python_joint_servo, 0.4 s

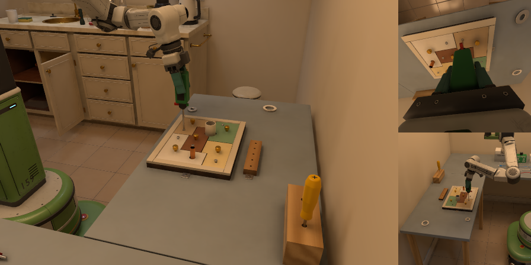R joints -110 62 105 131 -54 -84 -23, 605 161 192, 26 0 -96, -1 100 0, 46. Torso joints 549. Base. Camera 918 -781 560, -23 84 -48, 96 26 0
arm.servo_j([-1.916, 1.086, 1.826, 2.285, -0.939, -1.462, -0.406])
arm.gripper.move(0.046)
torso.move(0.549)
base.move(0.000, 0.000, 0.000)

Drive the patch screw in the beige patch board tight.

arm.servo_j([-1.898, 1.097, 1.780, 2.319, -0.970, -1.506, -0.443])
arm.gripper.move(0.036)
